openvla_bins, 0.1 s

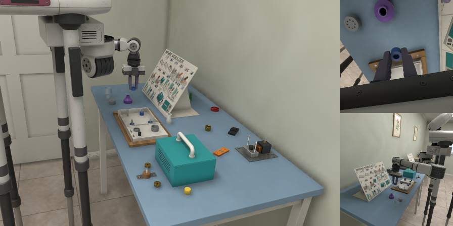R -195 -139 1579, -7 91 41, 95 -7 31, 20. Base. Camera 1490, 7 -91 -41

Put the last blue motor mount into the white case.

128 128 128 128 128 128 1 122 114 130
